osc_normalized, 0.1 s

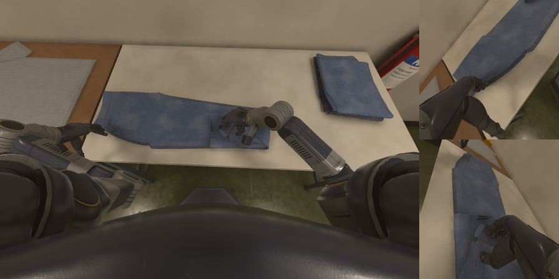R 398 -95 866, 0 1 -100, 63 78 1, 39, tips 15 20 124, 21 74 125, 4 74 125, -13 75 122, -27 77 109. L 327 460 879, -14 5 -99, -91 38 15, 96, tips 15 12 123, 21 -106 124, 4 -106 125, -13 -107 122, -28 -104 102. Base. Head 0 66. Camera 92 0 1458, 41 0 -91, 0 -100 0

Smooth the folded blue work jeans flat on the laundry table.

[0.000, 0.001, -0.010, 0.000, 0.000, 0.000, 0.18, 0.000, 0.000, 0.000, 0.000, 0.000, 0.000, 0.000, 0.000, 0.000, 0.000, 0.000, 0.000, 0.000, 0.000, 0.000, 0.000, 0.000, 0.000, 0.000, 0.000, 0.000, -1.00, 0.000, 0.000, 0.000, 0.000, 0.000, 0.000, 0.000, 0.000, 0.000, 0.000, 0.000, 0.000, 0.000, 0.000, 0.000, 0.000, 0.000, 0.000, 0.000, 0.000]
